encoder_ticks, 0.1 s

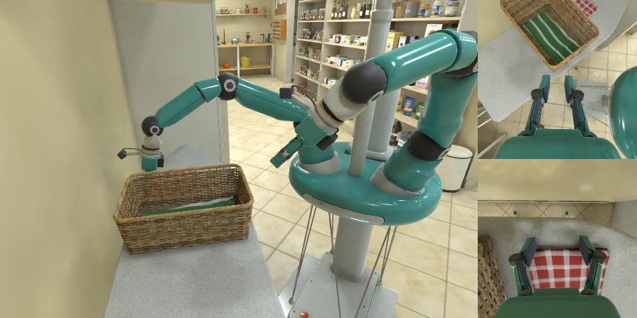R joints 38 44 63 -21 49 13, 524 -604 893, 17 -15 -97, -67 -74 0, 76. L joints -24 32 79 20 58 -70, 519 -74 1145, 6 -64 -77, -100 -9 0, 27. Torso joints 557. Camera 1051 191 1426, -73 -53 -43, -58 82 -3
2482,2544,2767,1807,2604,2195,76,1772,2417,2950,2271,2711,1247,27,557

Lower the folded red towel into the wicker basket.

2487,2480,2901,1797,2538,2180,76,1772,2417,2950,2271,2710,1248,27,557
